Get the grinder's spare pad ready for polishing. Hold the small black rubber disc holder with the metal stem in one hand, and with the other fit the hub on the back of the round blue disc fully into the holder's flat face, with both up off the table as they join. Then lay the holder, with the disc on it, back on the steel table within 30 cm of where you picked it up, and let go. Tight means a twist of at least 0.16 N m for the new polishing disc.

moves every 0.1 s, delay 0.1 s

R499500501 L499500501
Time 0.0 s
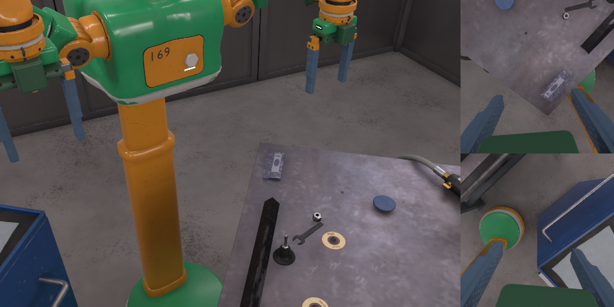C537 R437595378500600499416499446080e404550415 L552618462499600500416500446080e548557513

L501500501499499500500
L507499501497497499500
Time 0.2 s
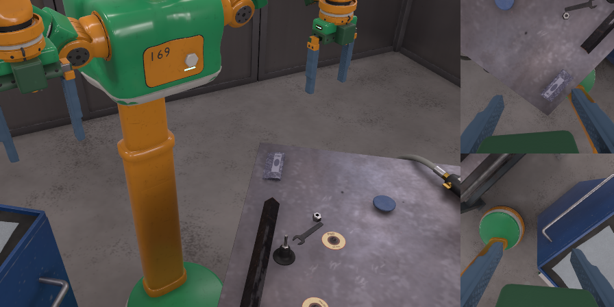C537 R437595378500600499416499446080e404550415 L552618462499600500416500445080e548557513

L518499501494493499500
L531499501491488499500
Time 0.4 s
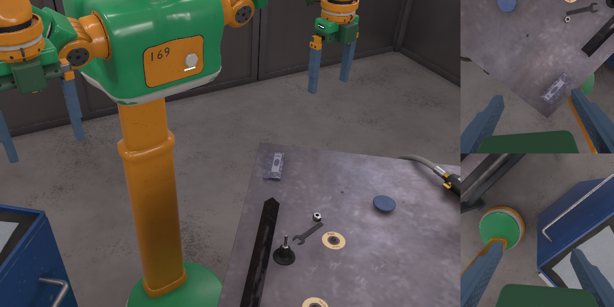C537 R437595378500600500416499446080e404550415 L554617462500600498418498443080e548558514

L542502504488484498500e504520517
L551507509486481498500e504528520
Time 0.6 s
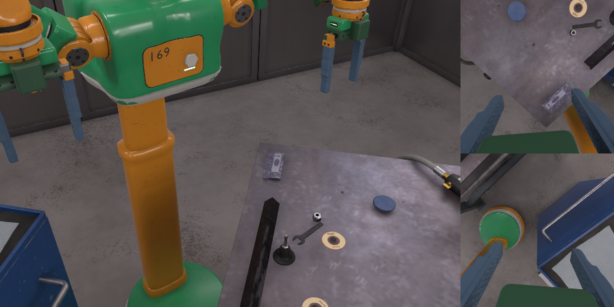C537 R437595378500600500416500446080e404550415 L561617462500600490424494436080e549561517

L555516513486478499500e505536519
L554528515488477500500e506543513
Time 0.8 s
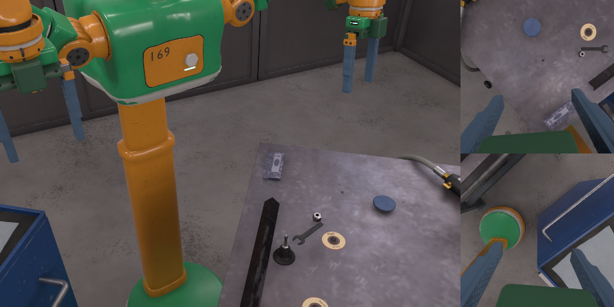C537 R437595378500600500416500446080e404550415 L572620464502598480433487427080e550567521

R500500501 L548541512491479502500e507548504
L539554506494482503500e508554494
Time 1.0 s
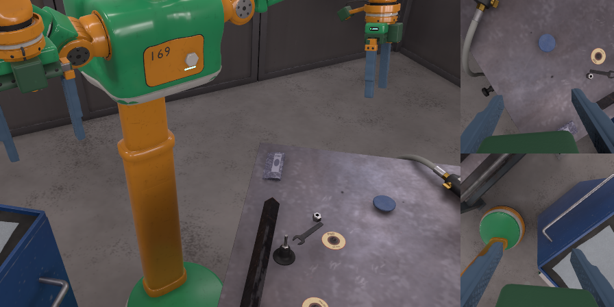C537 R437595378500600500416500446080e404550415 L583626466504596472446479419080e551576524

L527563497498486504500e507552483
L514565483502492504500e507546470
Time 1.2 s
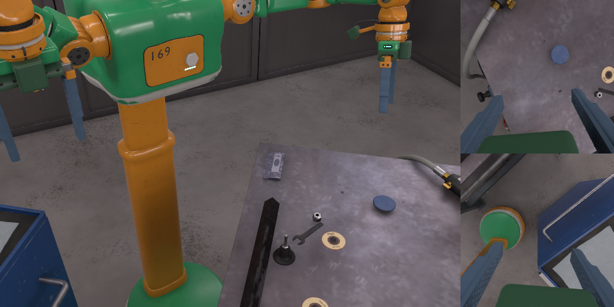C537 R438595378500600499416499446080e404550415 L590638467503595469457473414080e553587523

L503562472506498502500e506538460
L496553464508504499500e504529455
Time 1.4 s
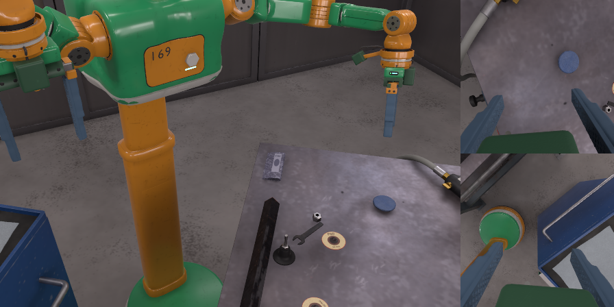C537 R438595378500600499416499446080e404550415 L592652462500596471461473412080e554597517

L493540461510508496500e502520452
L493528461510510493500e500512453
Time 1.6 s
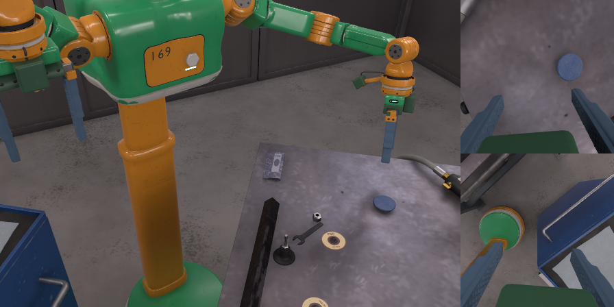C537 R438595378500600499416499446080e404550415 L590664452500598479455481413080e555605503

L495516464509510491500
L498508470507510491500
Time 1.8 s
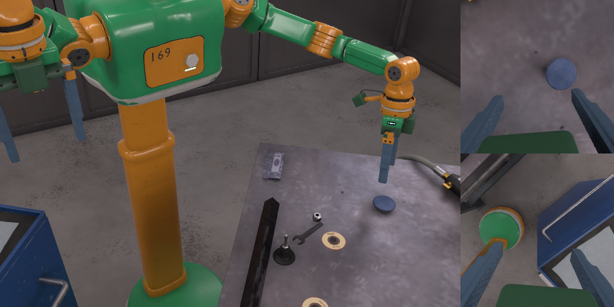C537 R437595378500600499416499446080e404550415 L589668444504599485448490415080e555606494

L499502477506508492500
L500499484504506493500
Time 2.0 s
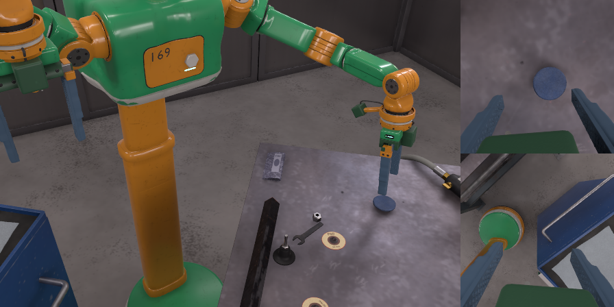C537 R437595378500600499416499446080e404550415 L589669439509599490442497419080e554606487

L500498492
hold
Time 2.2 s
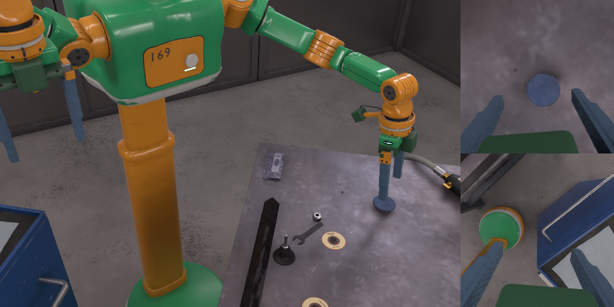C537 R437595378500600499416499446080e404550415 L589668437512599491440500420080e553606486

hold
hold
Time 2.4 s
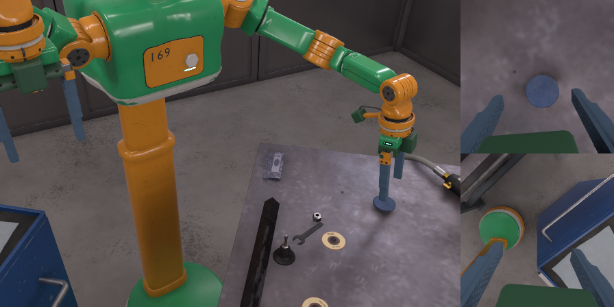C537 R437595378500600499416499446080e404550415 L589668437512599491440500420080e553606485

hold
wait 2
L498499501
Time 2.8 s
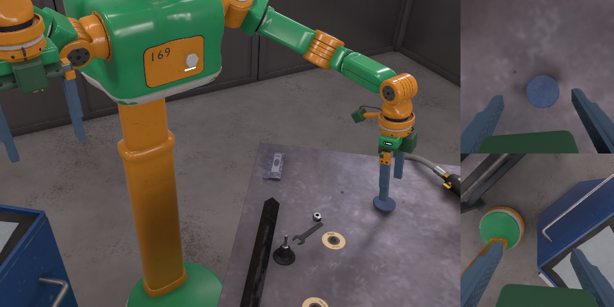C537 R437595378500600499416499446080e404550415 L589668437512599490440500420080e553606485

hold
hold
